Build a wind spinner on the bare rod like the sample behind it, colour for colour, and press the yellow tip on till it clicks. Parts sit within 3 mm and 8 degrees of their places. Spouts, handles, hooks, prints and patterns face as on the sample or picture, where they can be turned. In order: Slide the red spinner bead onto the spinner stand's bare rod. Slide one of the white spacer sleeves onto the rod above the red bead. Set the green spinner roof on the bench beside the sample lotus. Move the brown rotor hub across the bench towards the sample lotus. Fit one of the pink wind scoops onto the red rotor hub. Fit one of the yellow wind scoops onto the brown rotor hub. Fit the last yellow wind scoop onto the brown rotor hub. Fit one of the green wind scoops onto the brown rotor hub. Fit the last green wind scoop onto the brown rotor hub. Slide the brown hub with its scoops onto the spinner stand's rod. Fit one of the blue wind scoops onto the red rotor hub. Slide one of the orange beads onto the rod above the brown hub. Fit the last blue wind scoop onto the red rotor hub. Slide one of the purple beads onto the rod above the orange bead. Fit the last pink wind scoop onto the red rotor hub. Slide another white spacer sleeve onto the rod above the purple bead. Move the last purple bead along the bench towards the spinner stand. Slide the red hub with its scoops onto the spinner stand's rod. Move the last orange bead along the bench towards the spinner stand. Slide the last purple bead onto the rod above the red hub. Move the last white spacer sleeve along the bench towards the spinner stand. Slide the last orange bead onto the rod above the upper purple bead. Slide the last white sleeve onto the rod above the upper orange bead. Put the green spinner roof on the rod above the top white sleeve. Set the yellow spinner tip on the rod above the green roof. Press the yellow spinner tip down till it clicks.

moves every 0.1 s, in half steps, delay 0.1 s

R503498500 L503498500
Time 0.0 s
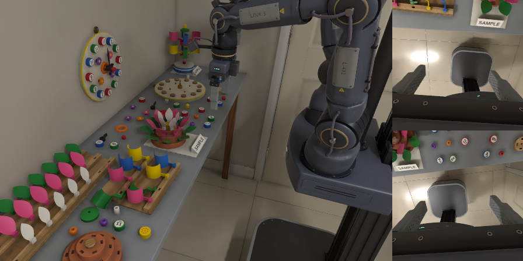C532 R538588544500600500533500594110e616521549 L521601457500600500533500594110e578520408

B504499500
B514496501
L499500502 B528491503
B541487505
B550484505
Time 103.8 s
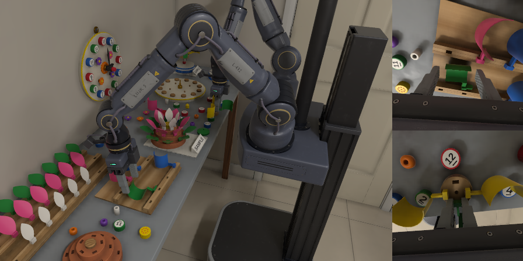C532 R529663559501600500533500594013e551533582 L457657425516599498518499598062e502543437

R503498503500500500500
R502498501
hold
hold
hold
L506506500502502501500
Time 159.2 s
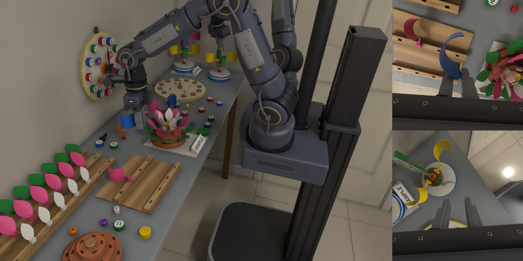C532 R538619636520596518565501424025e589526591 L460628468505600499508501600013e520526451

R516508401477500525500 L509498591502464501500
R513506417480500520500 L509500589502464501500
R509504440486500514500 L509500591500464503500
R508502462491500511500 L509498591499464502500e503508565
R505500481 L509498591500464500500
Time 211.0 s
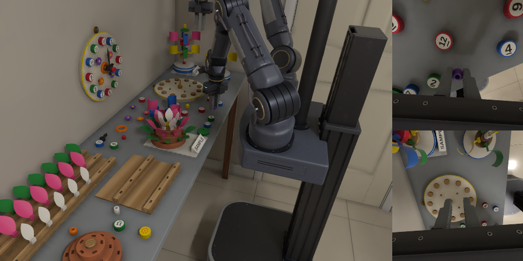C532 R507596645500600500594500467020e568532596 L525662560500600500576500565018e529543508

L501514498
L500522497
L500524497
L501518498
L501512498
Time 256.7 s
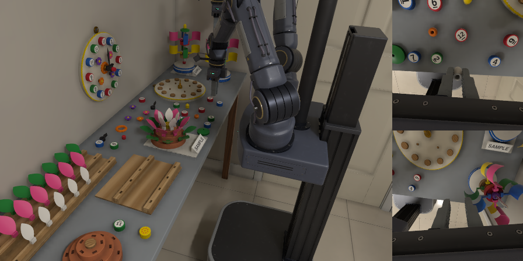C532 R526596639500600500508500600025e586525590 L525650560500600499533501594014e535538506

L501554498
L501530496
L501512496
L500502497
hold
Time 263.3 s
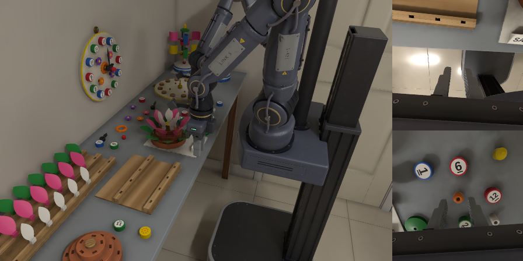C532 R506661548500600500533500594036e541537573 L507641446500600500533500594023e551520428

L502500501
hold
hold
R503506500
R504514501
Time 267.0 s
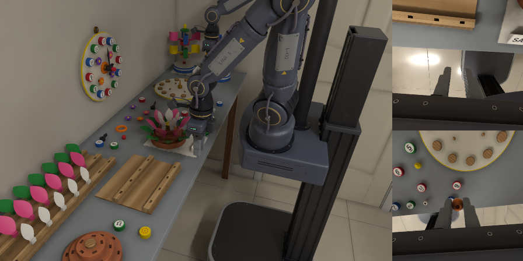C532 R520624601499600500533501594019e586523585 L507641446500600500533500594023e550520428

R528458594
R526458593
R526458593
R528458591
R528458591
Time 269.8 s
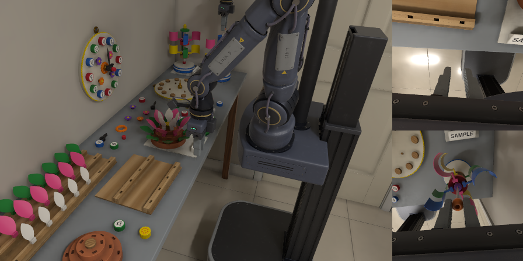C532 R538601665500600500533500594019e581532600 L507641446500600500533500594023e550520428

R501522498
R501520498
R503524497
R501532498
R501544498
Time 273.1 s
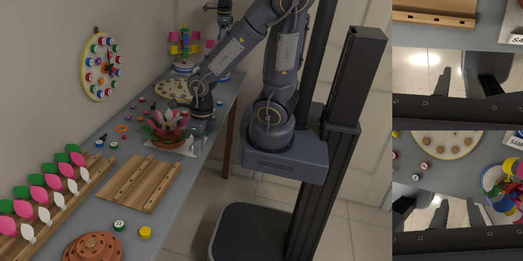C532 R532606619499600501488499599031e596521582 L507641446500600500533500594023e550520428

R490516397498470499500
R490516397497472500500
R488518399499472502500
R488518399500470500500
R489520402500472500500
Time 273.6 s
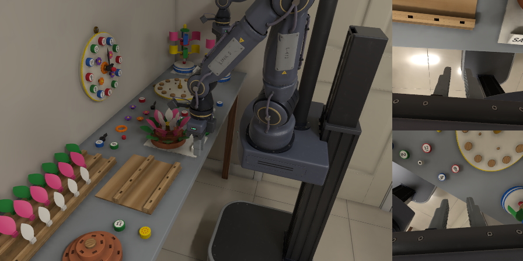C532 R529612591500600501461499592031e599520579 L507641446500600500533500594023e550520428

R490530403497474500500
R491540409497474500500
R491556414500474500500
R491570427500478500500
R494584442499484502500
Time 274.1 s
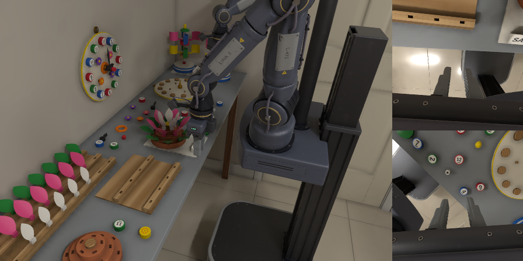C532 R526625567500600501440499580031e588521582 L507641446500600500533500594023e550520428

R496594458499488502500
R499596476
R500598487499498502500
R501588496500498500500
R503572500e428534508
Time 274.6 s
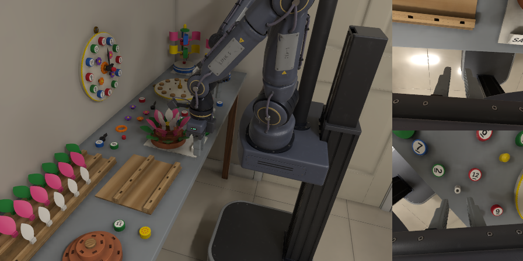C532 R525651561500600500435500576031e563529586 L507641446500600500533500594023e550520428

R502550501
R503530500
R501512498
hold
hold
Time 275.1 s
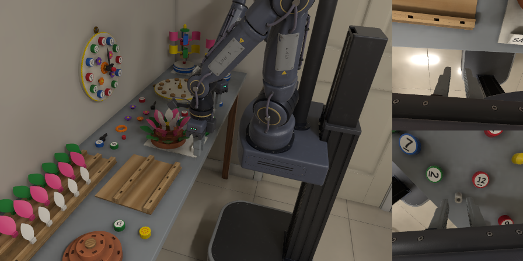C532 R525659561500600500435500576031e555533586 L507641446500600500533500594023e550520428

R502498501
hold
R500500503
R502500504
hold
R502498501
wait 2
R501508498
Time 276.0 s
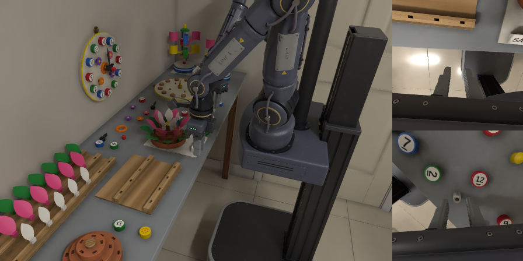C532 R525659561500600500435500576031e555533586 L507641446500600500533500594023e550520428

R501518498
R503524500
R503526500
R503524500
R503518500
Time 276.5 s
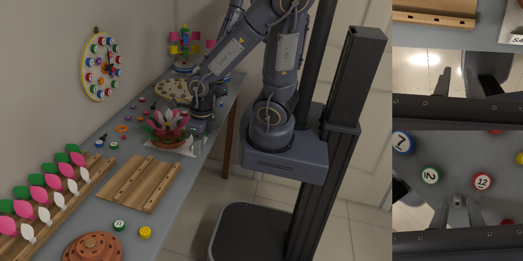C532 R525665561500600500435500576031e549536585 L507641446500600500533500594023e550520428

R500508500
hold
hold
R503498500499500502469
hold
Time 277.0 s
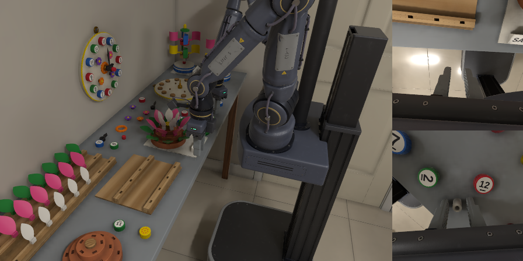C532 R525667561500600500435500576031e548537585 L507641446500600500533500594023e550520428

hold
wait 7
R501500498
hold
hold
hold
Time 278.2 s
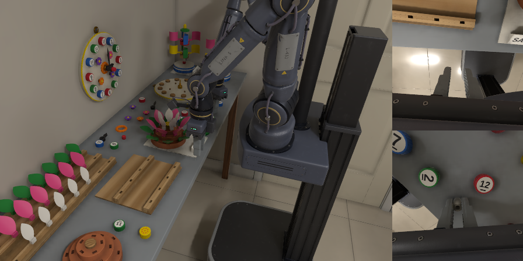C532 R525667561499600500435500576013e548537585 L507641446500600500533500594023e550520428

R503490500
R503474500
R502452501
R502432504
R502414513
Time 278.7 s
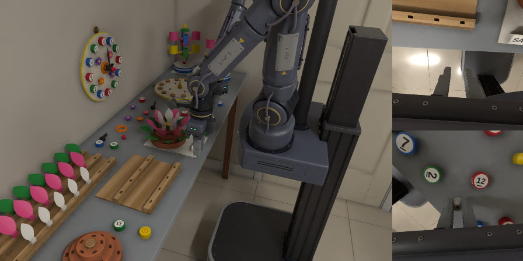C532 R525657561499600500435500576013e558532587 L507641446500600500533500594023e550520428

R505402525
R507402538
R509410552
R510422569
R511432580
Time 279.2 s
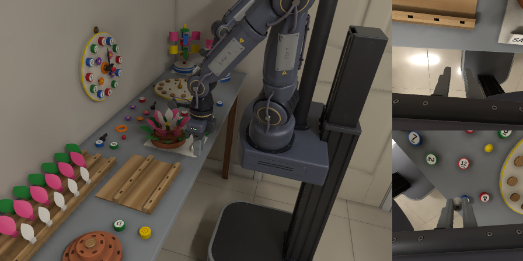C532 R527632573499600499435500576013e586523585 L507641446500600500533500594023e550520428

R513444590
R514454595
R514460598
R514464598
R514464598
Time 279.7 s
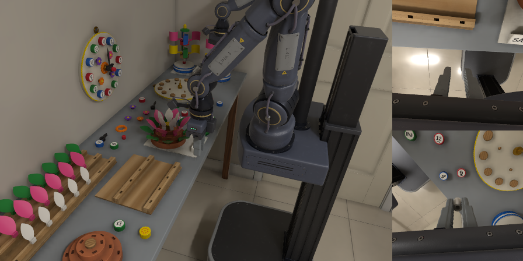C532 R530619599499600499435500576013e596521582 L507641446500600500533500594023e550520428

R513464600
R514464601
R514464598
R514462598
R514464598
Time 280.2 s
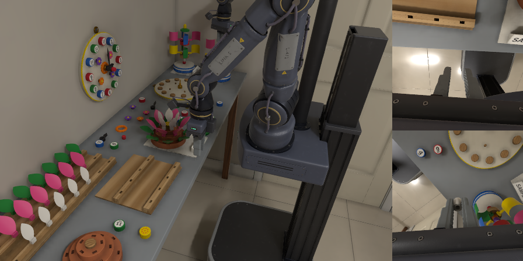C532 R533609627499600499435500576013e594522585 L507641446500600500533500594023e550520428

R513464600
R514464598
R514462598
R515464597
R513468587
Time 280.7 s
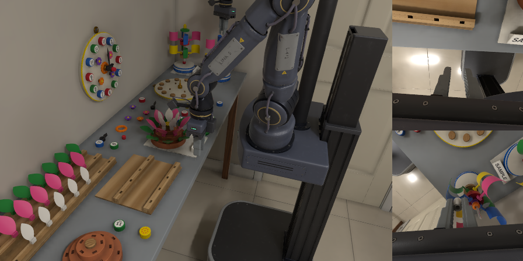C532 R537599655499600499435500576013e586528595 L507641446500600500533500594023e550520428

R510476569
R507494545
R503510521
hold
R501502498
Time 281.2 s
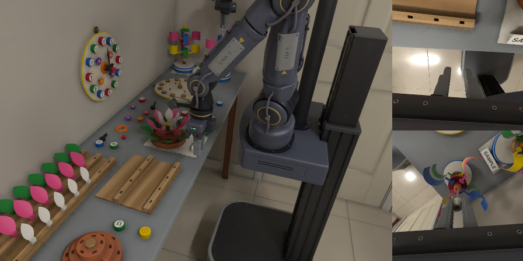C532 R538598665499600499435500576013e583533601 L507641446500600500533500594023e550520428

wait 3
R503498497
hold
R503496497
hold
hold
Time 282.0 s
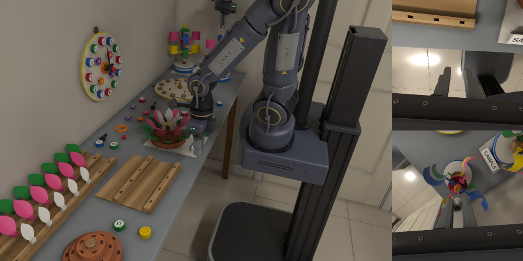C532 R538598665499600499435500576013e583533601 L507641446500600500533500594023e550520428

hold
R501508498
R503516500499500502500
R504520498
R503518497
R501518498
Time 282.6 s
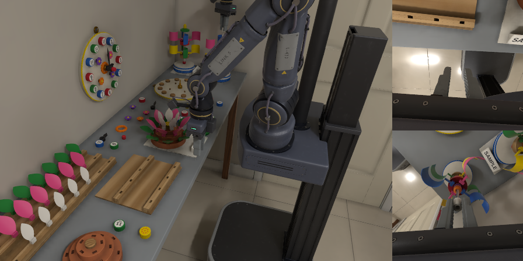C532 R538602665499600499435500576013e583533602 L507641446500600500533500594023e550520428

R501520498
R501530498
R501538498
R501536498
R503528497
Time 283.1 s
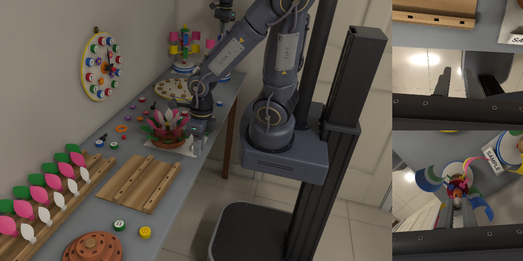C532 R538610665499600499435500576013e582534603 L507641446500600500533500594023e550520428

R503518497
R501514498502500501510
R501508498500500500507
hold
hold
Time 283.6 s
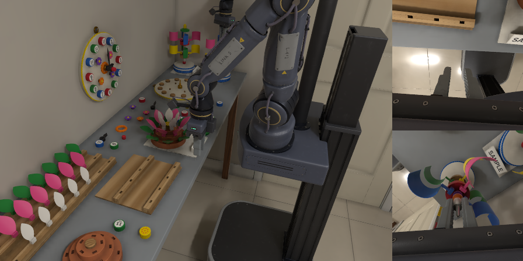C532 R538615665499600499435500576013e582535604 L507641446500600500533500594023e550520428

hold
hold
hold
hold
R501486498
R501472498
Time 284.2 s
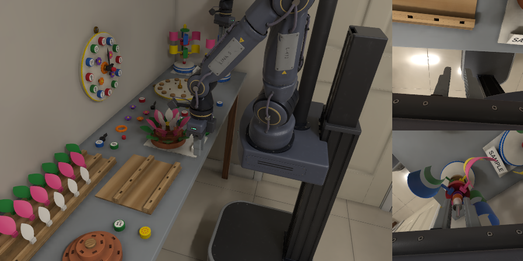C532 R538614665499600499435500576020e582535604 L507641446500600500533500594023e550520428

R503450497
R501436493500500500540
R496444468500502500540
R490464437500504500540
R488492414500504500540
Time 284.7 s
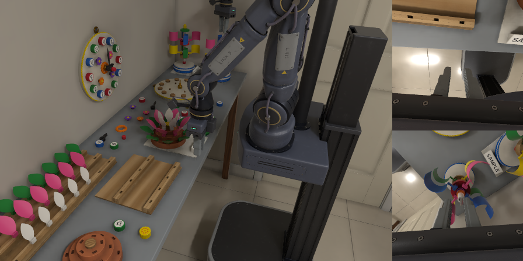C532 R537602659499600499436500577026e585530598 L507641446500600500533500594023e550520428

R486514402500504500540
R484524398500506500528
R484526398500506500500
R485526396500504500500
R484524398500504500500
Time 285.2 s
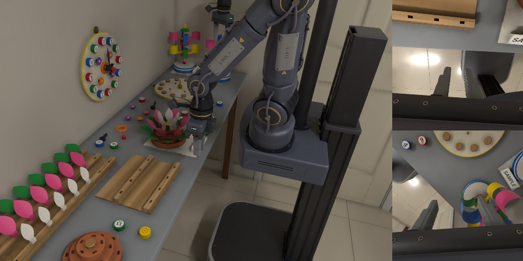C532 R532608631499600500440500580068e592523586 L507641446500600500533500594023e550520428

R484524401500506500500
R484526398
R485526396500504500500
R484526398497506500500
R484526401497506500500
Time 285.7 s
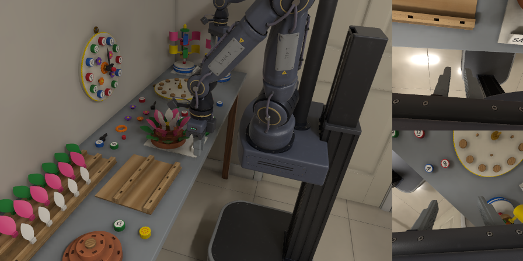C532 R527615603499600500444500583068e595521582 L507641446500600500533500594023e550520428

R484526401500506500500
R484526398500506500500
R484526398
R486526399497504500500
R484526398499506502500
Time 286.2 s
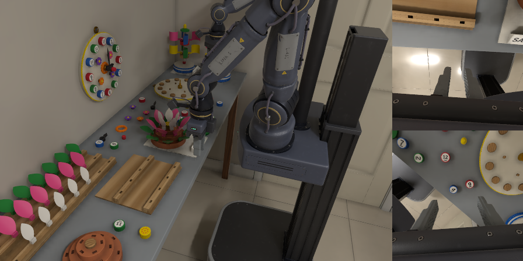C532 R523623575499600500448500585068e589522583 L507641446500600500533500594023e550520428

R484526398500506500500e444510510
R484526398500506500500
R483526402498506499500
R484526401497506500500
R484526401499506502500
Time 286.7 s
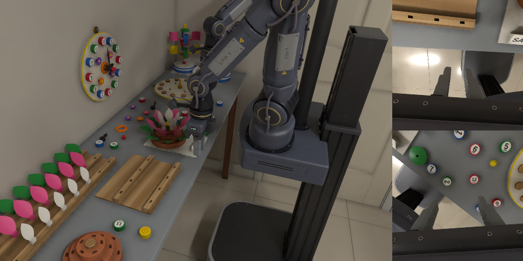C532 R518630548500600500452500588068e570525582 L507641446500600500533500594023e550520428

R484530401
R486540407500504500500
R488556414500506500500
R491572430
R493582450497502500500
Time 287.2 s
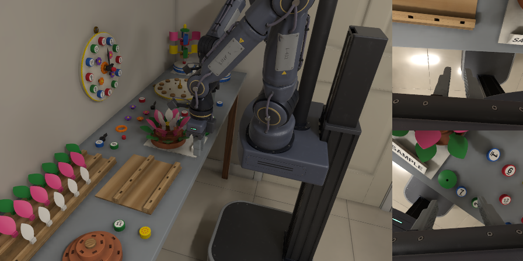C532 R514644523500600501456499590068e547531569 L507641446500600500533500594023e550520428

R496582468497502500500
R499574483
R501550496
R503532500
R502512501
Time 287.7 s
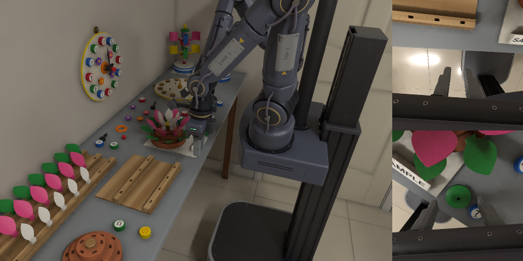C532 R513661518500600500457500590068e534539559 L507641446500600500533500594023e550520428

R502502501
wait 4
R503498503
hold
R500500503
hold
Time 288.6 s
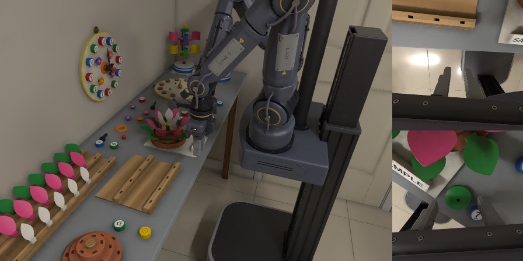C532 R513662519500600500457500590068e534539559 L507641446500600500533500594023e550520428

hold
R504506501
R504514501
R504520501
R504524501
